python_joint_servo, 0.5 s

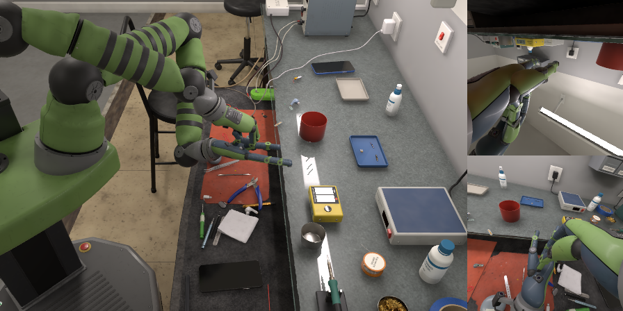R joints -87 77 -29 72 20 19 39, 331 518 170, -17 25 -95, 88 47 -3, 3, tips 17 27 146, 16 57 144, 7 33 81. L joints 105 70 38 135 -78 -96 169, 352 575 225, 26 57 78, -96 7 27, 55, tips 79 -102 100, 37 -166 107, 6 -179 113. Torso joints 492. Camera 909 -84 895, -52 52 -68, 71 71 0
right.servo_j([-1.512, 1.337, -0.507, 1.258, 0.342, 0.332, 0.678])
right.gripper.move(0.003)
right.move_thumb(0.017, 0.027, 0.146)
right.move_index(0.016, 0.057, 0.144)
right.move_middle(0.007, 0.033, 0.081)
left.servo_j([1.832, 1.217, 0.656, 2.360, -1.359, -1.669, 2.947])
left.gripper.move(0.055)
left.move_thumb(0.079, -0.102, 0.100)
left.move_index(0.037, -0.166, 0.107)
left.move_middle(0.006, -0.179, 0.113)
torso.move(0.492)

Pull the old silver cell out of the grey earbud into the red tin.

right.servo_j([-1.485, 1.291, -0.439, 1.388, 0.368, 0.129, 0.660])
right.gripper.move(0.000)
right.move_thumb(0.015, 0.026, 0.146)
right.move_index(0.015, 0.056, 0.144)
left.move_index(0.037, -0.165, 0.107)
